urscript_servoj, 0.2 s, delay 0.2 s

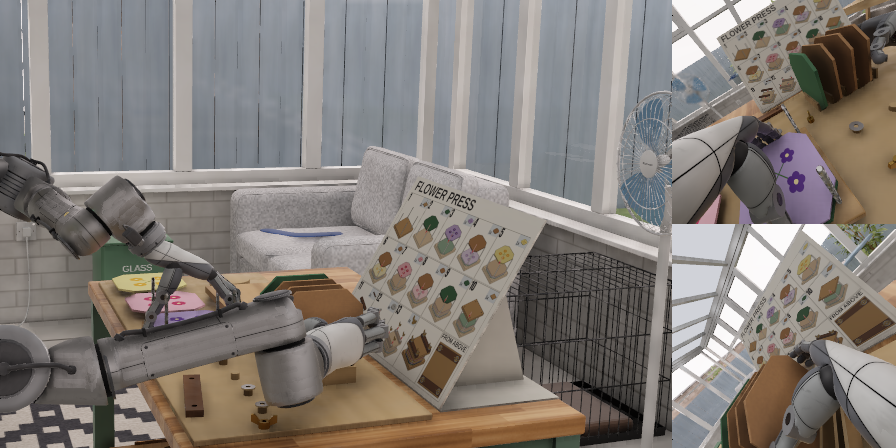R joints 35 22 4 66 97 -56 13, 781 -207 92, 1 100 -5, 100 -1 0, 104, tips 6 -32 119, 25 134 120, 6 134 121, -11 135 116. L joints 52 33 -70 108 21 -78 88, 641 3 33, 3 -12 -99, -100 -2 -3, 104, tips 7 24 127, 25 -121 130, 7 -121 130, -11 -121 126. Torso joints 739. Base. Camera 274 -1629 526, 34 92 -19, 94 -34 3
servoj([0.6082, 0.3786, 0.0661, 1.1441, 1.6954, -0.9821, 0.2354]) # right
rq_move(0) # right
set_thumb([0.006, -0.032, 0.119]) # right
set_index([0.025, 0.134, 0.120]) # right
set_middle([0.006, 0.134, 0.121]) # right
set_ring([-0.011, 0.135, 0.116]) # right
servoj([0.9034, 0.5781, -1.2150, 1.8828, 0.3643, -1.3667, 1.5375]) # left
rq_move(0) # left
set_thumb([0.007, 0.024, 0.127]) # left
set_index([0.025, -0.121, 0.130]) # left
set_middle([0.007, -0.121, 0.130]) # left
set_ring([-0.011, -0.121, 0.126]) # left
set_torso([0.739])
set_base([0.000, 0.000, 0.0000])

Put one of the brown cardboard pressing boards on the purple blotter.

servoj([0.6072, 0.3773, 0.0659, 1.1459, 1.6941, -0.9789, 0.2361]) # right
set_thumb([0.006, -0.032, 0.121]) # right
set_index([0.025, 0.132, 0.122]) # right
set_middle([0.006, 0.133, 0.122]) # right
set_ring([-0.011, 0.133, 0.118]) # right
servoj([0.9015, 0.5782, -1.2164, 1.8825, 0.3580, -1.3645, 1.5390]) # left
set_thumb([0.006, 0.015, 0.130]) # left
set_index([0.025, -0.117, 0.131]) # left
set_middle([0.007, -0.119, 0.131]) # left
set_ring([-0.011, -0.119, 0.127]) # left
set_base([0.000, 0.000, 0.0001])
